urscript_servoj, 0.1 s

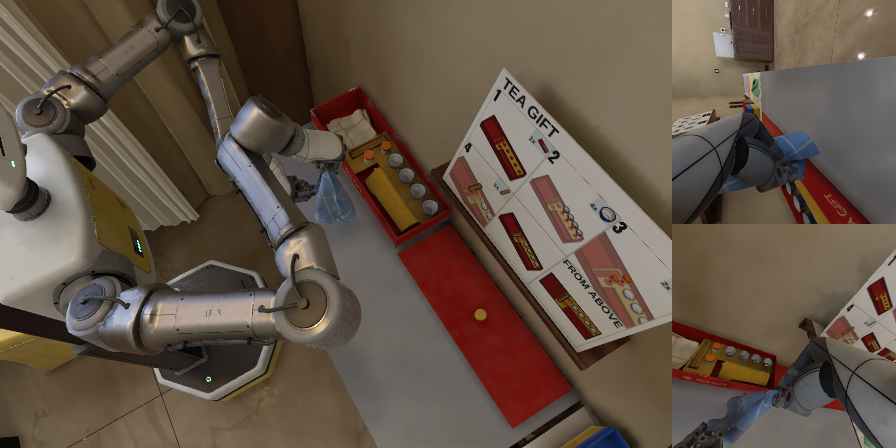R joints 97 56 -77 132 71 -97 115, 575 -107 368, -1 2 -100, 94 -35 -2, 0, tips 17 41 135, 19 54 135, 7 48 68, -11 47 60. L joints 83 45 -109 126 0 -41 26, 545 -36 167, 75 -9 -65, 23 96 14, 0, tips 17 -42 135, 19 -56 136, 7 -49 68, -11 -47 61. Torso joints 759. Base. Camera 405 -563 1169, 14 37 -92, 87 -48 -6
servoj([1.6958, 0.9850, -1.3473, 2.2961, 1.2465, -1.6906, 2.0128]) # right
rq_move(255) # right
set_thumb([0.017, 0.041, 0.135]) # right
set_index([0.019, 0.054, 0.135]) # right
set_middle([0.007, 0.048, 0.068]) # right
set_ring([-0.011, 0.047, 0.060]) # right
servoj([1.4406, 0.7823, -1.9010, 2.1996, -0.0028, -0.7116, 0.4560]) # left
rq_move(255) # left
set_thumb([0.017, -0.042, 0.135]) # left
set_index([0.019, -0.056, 0.136]) # left
set_middle([0.007, -0.049, 0.068]) # left
set_ring([-0.011, -0.047, 0.061]) # left
set_torso([0.759])
set_base([0.000, 0.000, 0.0000])

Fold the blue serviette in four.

servoj([1.6810, 1.0337, -1.3347, 2.3321, 1.2407, -1.6373, 1.9464]) # right
set_thumb([0.020, 0.066, 0.125]) # right
set_index([0.022, 0.033, 0.126]) # right
servoj([1.5129, 0.8217, -1.9290, 2.1993, 0.0947, -0.5517, 0.4198]) # left
set_thumb([0.020, -0.065, 0.126]) # left
set_index([0.022, -0.034, 0.126]) # left
set_base([0.000, 0.000, 0.0003])
